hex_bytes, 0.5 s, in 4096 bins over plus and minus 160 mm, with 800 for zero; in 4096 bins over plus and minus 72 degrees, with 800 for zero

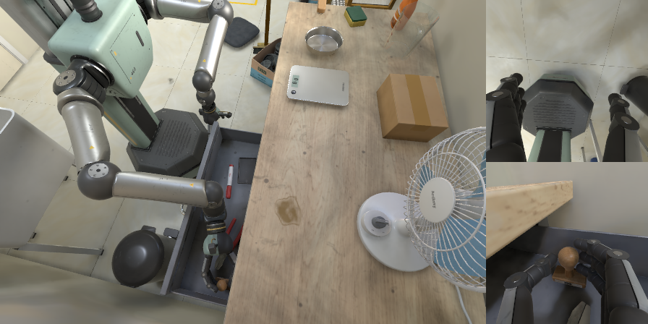R -92 751 -57, 13 24 -96, -99 -1 -13, 33, tips 0 -24 145, 23 19 145, 0 27 147, -23 21 146. L -178 925 610, 0 100 0, -21 0 -98, 126, tips 0 76 145, 23 -74 147, 0 -74 147, -23 -74 147. Camera 1478, -4 91 41, 100 4 0

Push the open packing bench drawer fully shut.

8E78166B0800800800A2F8007E080180085D8088008047F480082F7FE800800800800800800000800800800800800800800800800800800800
